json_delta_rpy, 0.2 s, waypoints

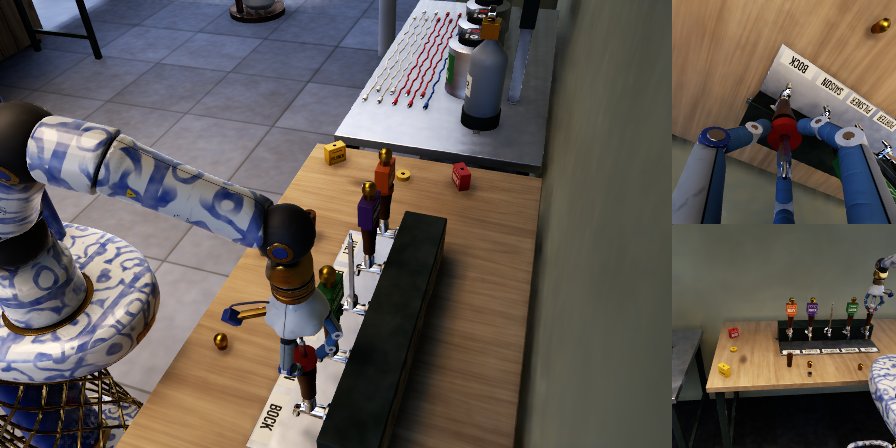R 576 -2 241, 1 1 -100, -1 100 1, 35, tips 0 -25 146, 22 13 146, -22 13 146. Base. Camera 816 -451 941, -28 70 -66, 94 33 -4

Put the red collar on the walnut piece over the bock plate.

{"arm": {"position": {"x": 0.2, "y": 0.0, "z": -12.0}, "rotation": {"roll": -0.1, "pitch": -0.2, "yaw": 0.0}, "grip": 0.14, "thumb": {"thumb_x": 0.0, "thumb_y": 5.9, "thumb_z": -2.3}, "index": {"index_x": -8.0, "index_y": -3.5, "index_z": -3.1}, "middle": {"middle_x": 9.3, "middle_y": -5.6, "middle_z": -4.1}}, "base": {"forward": -0.1, "left": -0.1, "turn_left": 0.0}}
